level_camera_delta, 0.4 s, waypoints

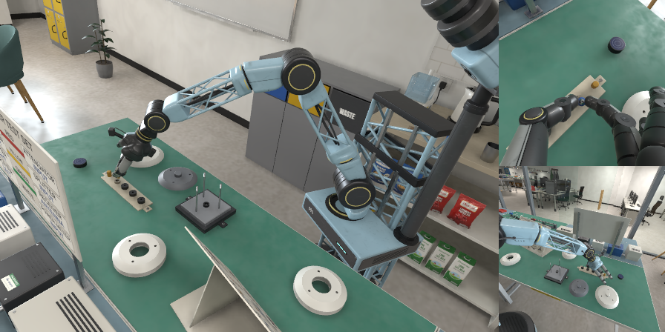R -381 761 992, -54 84 3, -5 -7 100, 9, tips 0 -18 175, 30 118 163, 0 14 178, -30 118 163. Base. Camera 826, 7 57 82, 99 -12 0

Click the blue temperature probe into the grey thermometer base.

R578446475500502500491t500524489i500487509m500465480r500487509 B500500500
